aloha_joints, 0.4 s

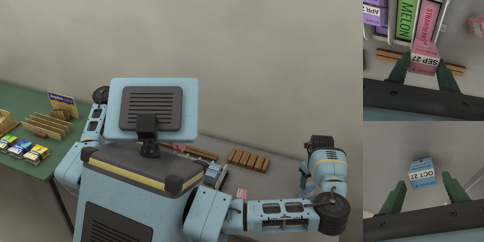R joints 141 73 -111 91 -84 90 -30, 493 -503 105, 0 -1 -100, 73 -68 0, 65. L joints 136 26 -90 103 105 -94 78, 466 80 183, 0 0 -100, -1 100 0, 46. Torso joints 368. Base. Camera -495 -457 1104, 70 38 -61, 44 -90 -5
[2.365, 0.458, -1.568, 1.798, 1.840, -1.634, 1.357, 0.42, 2.457, 1.276, -1.930, 1.589, -1.472, 1.563, -0.524, 0.59, 0.368, 0.000, 0.000, 0.000]

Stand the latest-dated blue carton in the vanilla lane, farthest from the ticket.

[2.275, 0.467, -1.650, 1.849, 1.731, -1.529, 1.379, 0.39, 2.414, 1.281, -1.940, 1.596, -1.486, 1.513, -0.522, 0.54, 0.368, 0.000, 0.000, 0.000]
